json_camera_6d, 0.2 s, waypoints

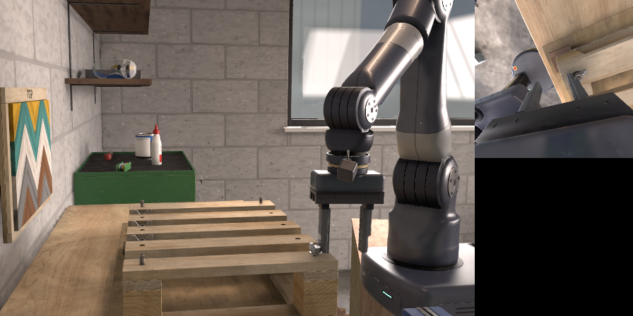R 176 143 890, -2 99 13, -100 -1 -9, 53. Base. Camera 403, 1 -99 -13
{"arm": {"position": [0.176, 0.143, 0.890], "rotation": [0.085, 0.133, -0.987, -0.996, -0.007, -0.087], "gripper": 0.053}, "base": [0.000, 0.000, 0.000]}

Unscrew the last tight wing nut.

{"arm": {"position": [0.161, 0.140, 0.913], "rotation": [0.118, 0.134, -0.984, -0.993, -0.003, -0.119], "gripper": 0.053}, "base": [0.000, 0.000, 0.000]}
